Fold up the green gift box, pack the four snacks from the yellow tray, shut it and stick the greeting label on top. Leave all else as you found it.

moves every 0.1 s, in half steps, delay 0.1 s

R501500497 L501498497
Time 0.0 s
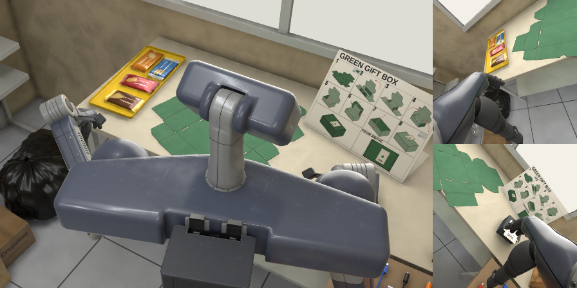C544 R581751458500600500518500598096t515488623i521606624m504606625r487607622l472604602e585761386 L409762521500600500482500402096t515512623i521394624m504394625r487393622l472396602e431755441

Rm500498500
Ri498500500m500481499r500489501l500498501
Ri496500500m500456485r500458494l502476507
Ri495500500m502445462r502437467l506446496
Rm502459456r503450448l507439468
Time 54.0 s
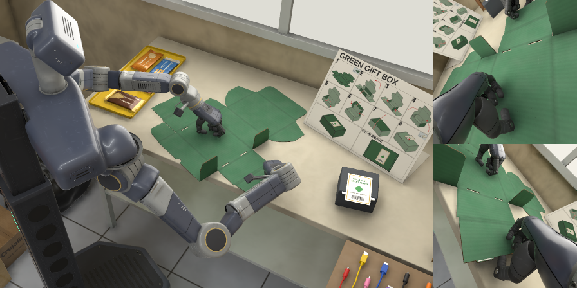C544 R547812522499599513492487599020t516521607i517570606m506543574r490540566l478539559e499769436 L499815580501600500404501526011t516472602i518435603m506457573r490459565l479460558e398769604

R466454542i500501502
R474430534t500501500
R476424529e524468500
R473426532e526466504
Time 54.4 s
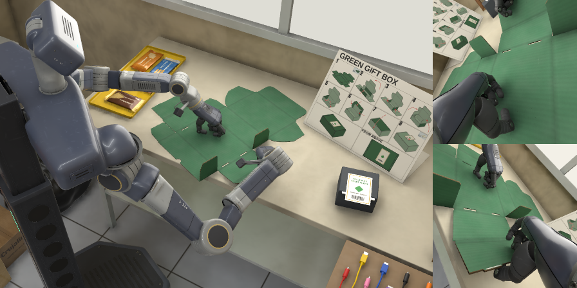C544 R540800530499599512492488599020t516522607i517571608m506543574r490540566l478539560e502766437 L499815580501600500404501526011t516472602i518435603m506457573r490459565l479460558e398769604

R470432540e523470512
R464440547e522474519
R462448551t502503498e522476523
R459460554e519480527
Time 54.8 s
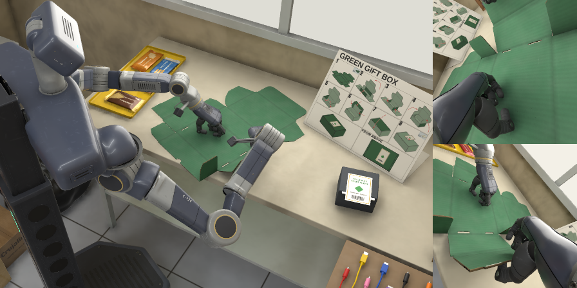C544 R533786538500599512491488599022t514519608i517571608m506543574r490541567l478539560e507759440 L499815580501600500404501526011t516472602i518435603m506457573r490459565l479460558e398769604

R459470554t505505497r500499499
R484468523t506507497
R519462480t506507496
R532452463t505508496
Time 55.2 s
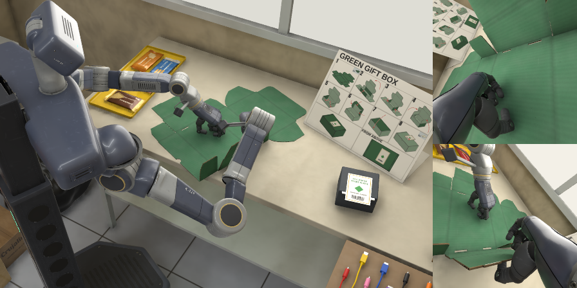C544 R530778542500599512491488599019t518523606i517571608m506543574r490540566l478539560e510755443 L499815580501600500404501526011t516472602i518435603m506457573r490459565l479460558e398769604

R518456476
R498474501498494501500t499500501 L491510504
R481492520496486500500t498497502e513480518 L485484511
R470502527495480498500t498496502 L473460519
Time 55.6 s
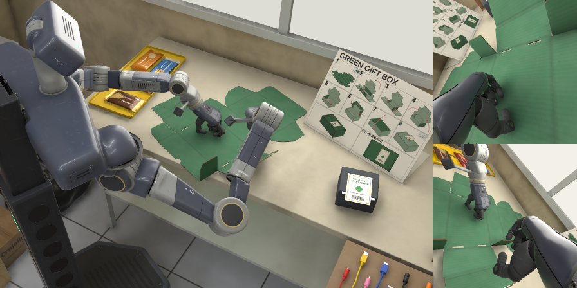C544 R530772541499599511487489599016t518525605i517571608m506543574r490540566l478539560e512752443 L498814581500600500404500527017t517475605i517431606m506457573r490459565l479460558e397768605

R465502525495480498500 L461440520498500496500t500502501m500500502r500501502l500500501
R463500524495480498500 L437450520499500494500e436496514
R464502523495480498500 L412474523499500494500m500500501e409510502
R465504525495478498500 L400490526497500493500l500500501e393522487
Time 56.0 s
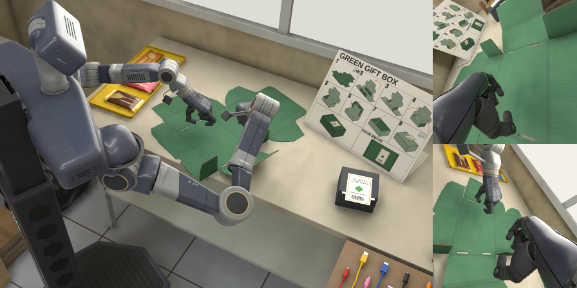C544 R523773546499600506471494596019t517523606i517571608m506543574r490540566l478539560e514749450 L485805586504600500404504526019t517477606i517429607m506457575r491460566l479461559e383768607

R468504526495480498500 L398494527497500493500e390524476
R468504526495480498500 L397496525497500493500e392520466
R468506526495480498500 L399496524497500495500
R466512527495482498500 L410518519497502495500
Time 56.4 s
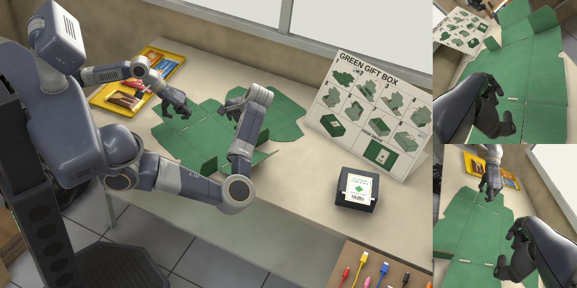C544 R516774552500600502457498590019t517523606i517571608m506543574r490540566l478539560e515747458 L463803592510599498404510525019t517477606i517429607m506457574r491460566l478461560e358773599

R464520532496486500500 L425548514498502496500
R467530533498492501500 L454552506
R471536533 L483534501
R473538532e495512522 L497522499
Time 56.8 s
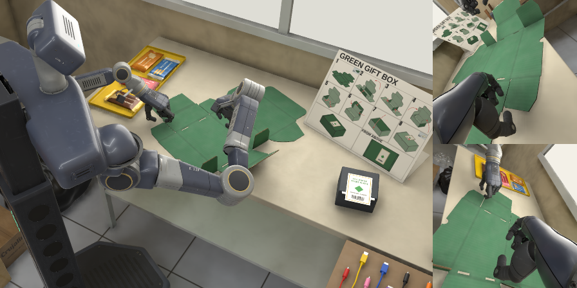C544 R509780559500600500450500587019t517523606i517571608m506543574r490540566l478539560e514749465 L453812594512599497404513526019t517477606i517429607m506457574r491460566l478461560e348777589

R472538530 L499520498
R479526521 L499514498
hold
hold
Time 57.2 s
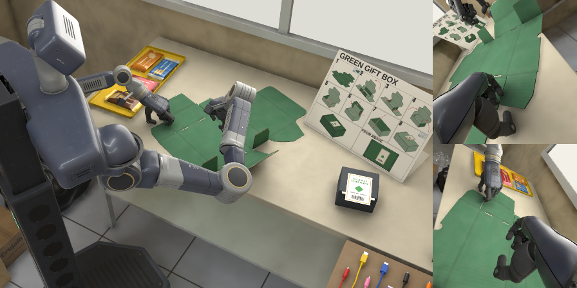C544 R505786564500600500451500587019t517523606i517571608m506543574r490540566l478539560e513751468 L453815594512599497404512526018t517477605i517429607m506457574r491460566l478461560e348778588

hold
Lt500501502
hold
R498498496
hold
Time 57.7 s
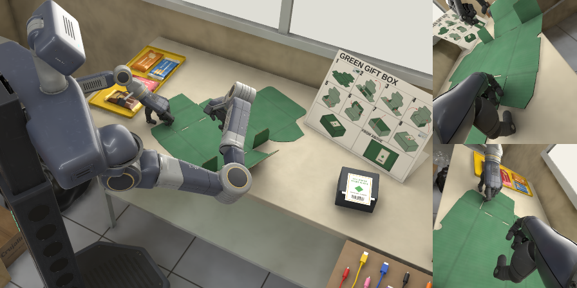C544 R505786564500600500451500587019t517523606i517571608m506543574r490540566l478539560e513751468 L453814594511599497404512526019t517477606i517429607m506457574r491460566l478461560e348778588

hold
Lt501502502
Rt500498503i499504502m500501502r500500501
Rt500486511i499518506m499504514r500500507l501499503
Rt500468514i501536506m498532537r498515535l500502522
Rt498452503i503545499m498564536r495553548l496528543
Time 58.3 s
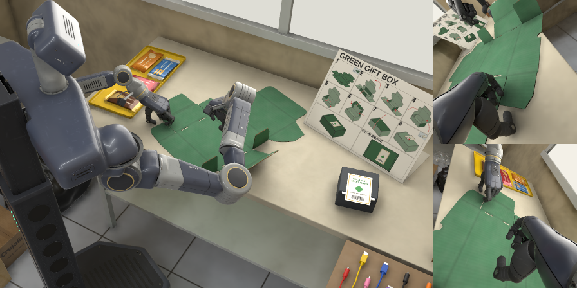C544 R505786564499600500451500587034t517515614i516583613m505545584r490539571l479538562e513751468 L453814594511599497404512526019t517477606i517429607m506457574r491460566l478461560e348778588

Rt497456489i505539493m499577517r496586529l491570532 Lt500502502
Rt497473486i504523492m500553498r500575503l489580502
Rt499488490m500524494l495553484
Rm500510496r502513493l500522484
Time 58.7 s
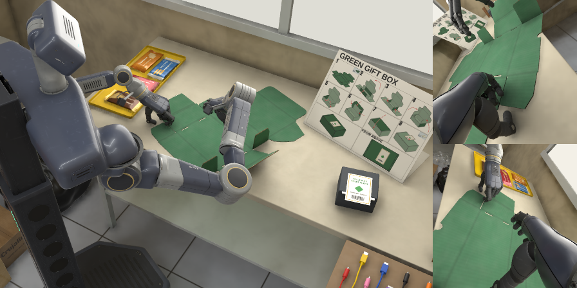C544 R505785564499600500451500587096t513468610i521629608m504623611r487624609l469612596e513751468 L453814594511599497404512526019t517477606i517429607m506457574r491460566l478461560e348778588

Rr500504497l501508492
R496524502
R492558506m500501499
R491578509
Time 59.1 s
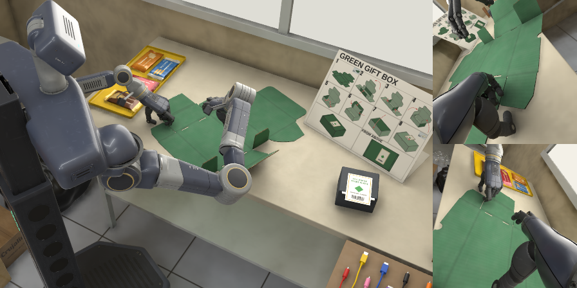C544 R505789564500600500451500587096t515464606i521630607m504630609r487631604l470624584e512754468 L453814594511599497404512526019t517477606i517429607m506457574r491460566l478461560e348778588

R491582509e485534505 Lt501503502
R491578509e485530505
R493572508e485528507
R495558504
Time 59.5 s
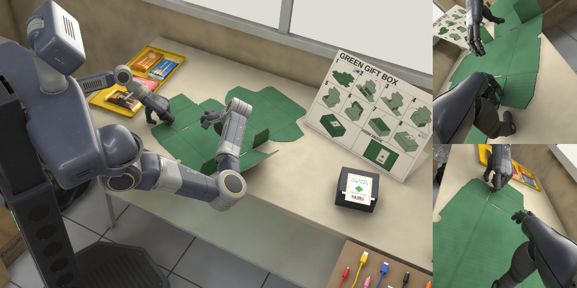C544 R503807566499600500451500587096t515464606i521630607m504630608r487631604l470624584e508761469 L453814594511599497404512526019t517477607i517429607m506457574r491460566l478461560e348778588

R496540502
R497530499 Lt500503502
R499528498
R500524496 L502506495
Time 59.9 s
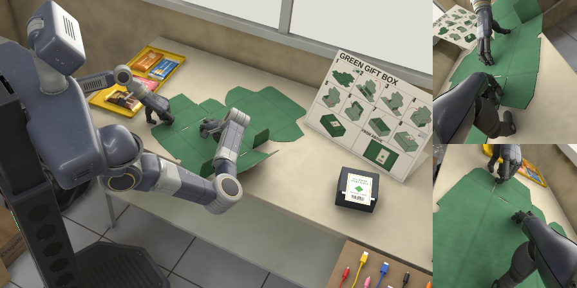C544 R502815567499600501451498587096t515463606i521630607m504631607r487631604l470624584e507765469 L453814593511599497404512526019t517477607i517429607m506457574r491460566l478461560e349778588

R498524496 L508506490
Rm499498503 L513506485
Rt501501501 L514506483
Rt501501502 L513506485t503501501
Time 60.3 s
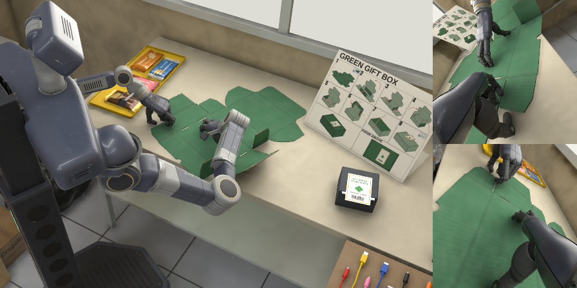C544 R502815567500600502451498587096t515463605i521630607m504632606r487631604l470624584e506765469 L454814592511599498404512526021t515479607i517429607m506457574r491460566l478461560e350779589

Rm499497504 L511508486t503500501
L509508487t504499500
R500522496t501502502m500496505 L509508487t504497500
Rm500495505 L510504489t505497499
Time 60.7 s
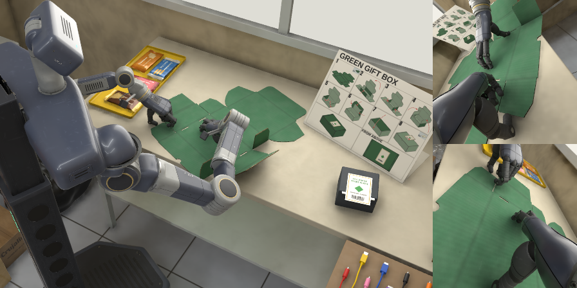C544 R502815567500600502451498587096t515463605i521630607m504632606r487631604l470624584e506765469 L455814591511599498404511526023t514481607i517429607m506457574r491460566l478461560e351779589

R498522496496500500500 L508498490t506496499
Rt500502503i499499501m499494505 L508490490t506495499
L508482488t506494498
Rt501503503 L508474488t505493497e502490510
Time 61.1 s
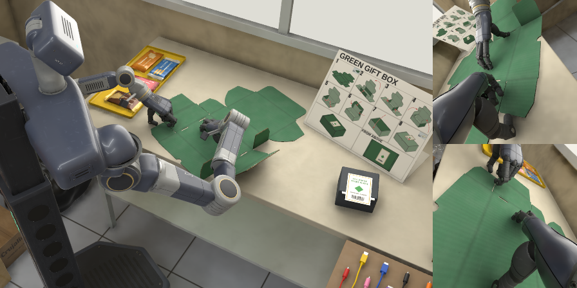C544 R503815567500600502451498587096t515463605i521630607m505633607r487631604l470624584e506765469 L456813591511599498404511527024t516482608i517429607m506457574r491460566l478461560e351778590

Rm499493506 L509468485t505492497
L513464481t505491497
Ri501500500m498492506 L518462476497500499500t504491497
Rt502503504 L522462470
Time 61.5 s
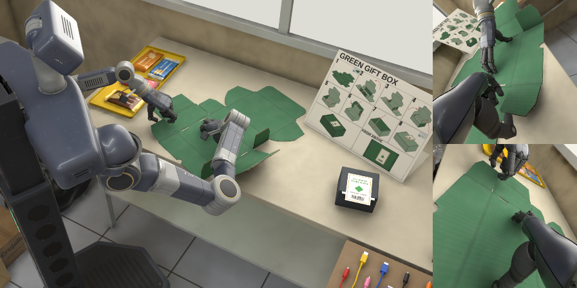C544 R503815567500600503451498587096t514463605i521630607m505632608r487631604l470624584e506765469 L457806589511599498404512526022t517481607i517429607m506457574r491460566l478461560e353776593

L524466467
R498524496m499491506 L528474465
L530480464
Rt502504504 L532488463
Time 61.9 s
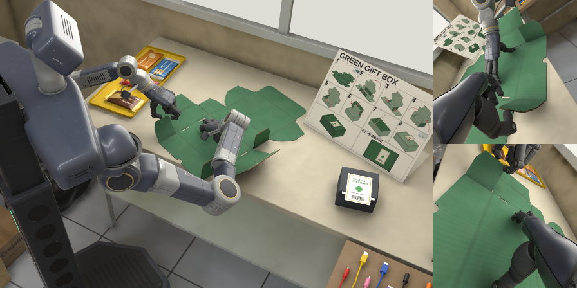C544 R503815567500600502450498587096t514463606i522630607m504632608r487631604l470624584e506765469 L461798583512599497404512527016t519475604i517429607m506457574r491460566l478461560e359774598

Rm498490506 L532492463t501499502
Rt502504504i499500500 L532498463t499501503
Rm498489506 L530504464t498502503e534502507
L527514468498500492500t498504503e516514492
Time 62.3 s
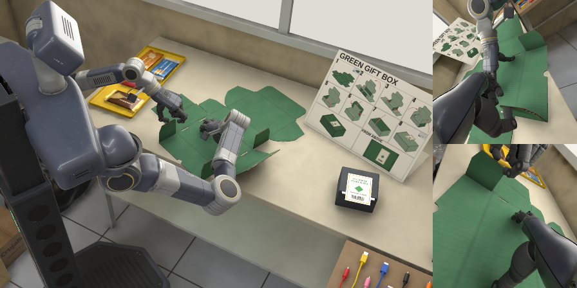C544 R503815567500600502450498587096t515463606i521630607m504632608r487631604l470624584e506765469 L468797575511599497404512527014t520472605i517429607m506457574r491460566l478461560e367775600

Rt503504504m498488506 L522522472495500485500t497504503e492532468
L518532476492500477500t497505502e472542449
L515538480492500473500t498503501e462542441
Rm498488506 L508542488495498480500e466532450
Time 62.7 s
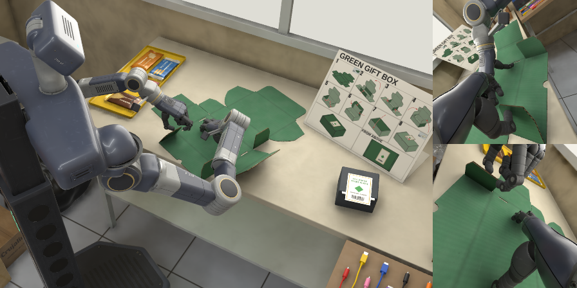C544 R503815567500600502450498587096t515463606i521630607m504632607r487631604l470624584e506765469 L473802570524597493407525526019t517477607i517429607m506457574r491460567l478461560e363782591

Rm498487506 L501544497
Rt502505503 L499540503501500502500
L497532503503500505500t500501500
L491502513502500508500
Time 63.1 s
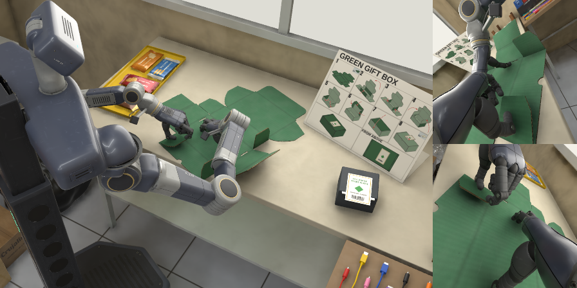C544 R503815567500600502450498587096t515463605i521630607m504632607r487631604l470624584e506765469 L473810569528596492408529525019t516478607i517429607m506457574r491460566l478461560e360785587

Rm498487507 L480468524502500510500t500501500
Ri501500500m498486507 L471450538504500514500
L464446547506500517500t500500499
L467448557505500515500t500499499
